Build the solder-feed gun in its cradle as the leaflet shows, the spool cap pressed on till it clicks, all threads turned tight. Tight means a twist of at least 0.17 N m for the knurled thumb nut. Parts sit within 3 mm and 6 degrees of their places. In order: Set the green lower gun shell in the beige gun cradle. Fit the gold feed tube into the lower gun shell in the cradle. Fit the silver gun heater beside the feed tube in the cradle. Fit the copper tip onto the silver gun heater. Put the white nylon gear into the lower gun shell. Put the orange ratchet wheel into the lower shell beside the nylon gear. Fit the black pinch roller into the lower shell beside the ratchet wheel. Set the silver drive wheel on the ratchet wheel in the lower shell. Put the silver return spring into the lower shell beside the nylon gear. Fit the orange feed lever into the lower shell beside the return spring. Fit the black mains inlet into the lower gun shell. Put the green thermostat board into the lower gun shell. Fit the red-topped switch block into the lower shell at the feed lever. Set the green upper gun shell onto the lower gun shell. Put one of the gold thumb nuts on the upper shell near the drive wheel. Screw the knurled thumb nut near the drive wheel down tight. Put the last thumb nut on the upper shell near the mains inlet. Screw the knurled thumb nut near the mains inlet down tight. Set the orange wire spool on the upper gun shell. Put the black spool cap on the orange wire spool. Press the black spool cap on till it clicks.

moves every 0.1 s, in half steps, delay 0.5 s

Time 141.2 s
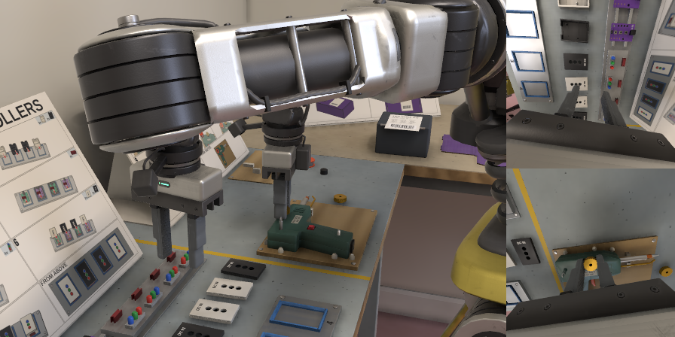C521 R514613487500600500543500590022e558542541 L477601426500600500413500550041e481526357

R500500500498608499500
R500500500498606499500
R500500500501606498500
R500500500501608498500
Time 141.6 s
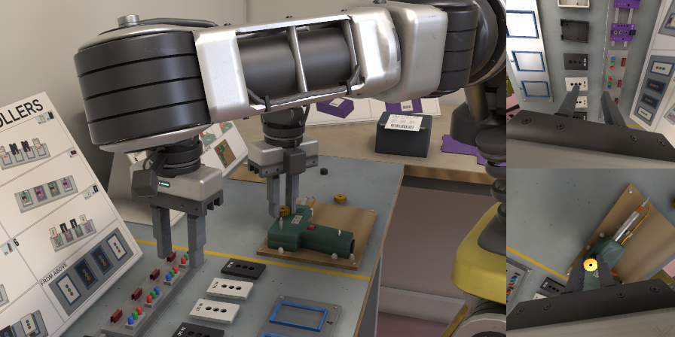C521 R514613487500600500595500531022e559546541 L477601426500600500413500550041e481526357

R500500500500608500500
R500500500500608500500
R500500500500608500500
R498500499500606500500
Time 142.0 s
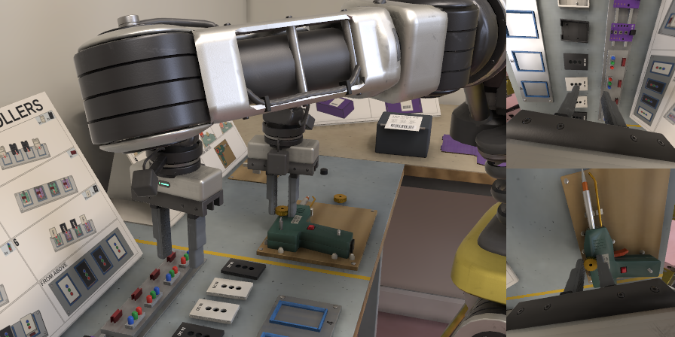C521 R514613487500600499588500452022e561550541 L477601426500600500413500550041e481526357

R498500499500606500500
R498500499500608500500e512532488
R500500500500608500500
R500500500500608500500
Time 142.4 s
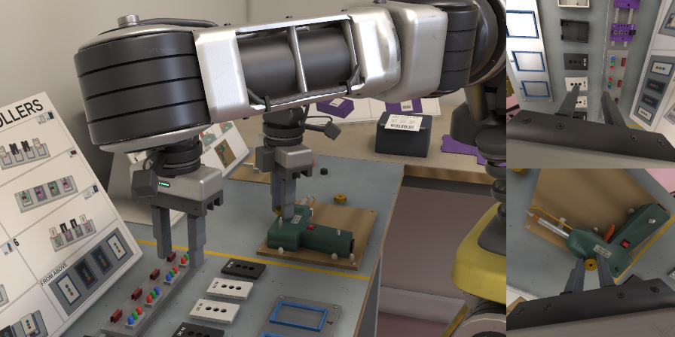C521 R514613487500600500524500403022e563556540 L477601426500600500413500550041e481526357

R500500500500606500500
R500500500500606500500
R498500499500608500500
R498500499500608500500
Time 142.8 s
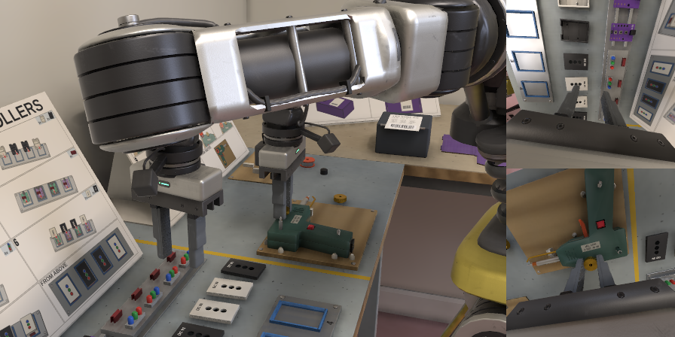C521 R514613486500600500446500416022e565562537 L477601426500600500413500550041e481526357

R500500500500600500500
R500500500500562500500
hold
hold
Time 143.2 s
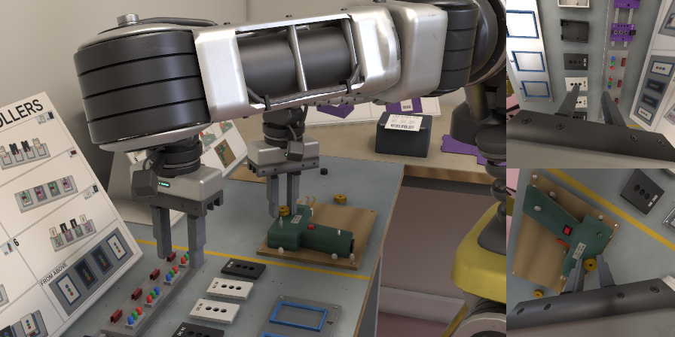C521 R514613487500600500402500481022e567568534 L477601426500600500413500550041e481526357

hold
R500500500500500500510
R500500500500500500507
hold
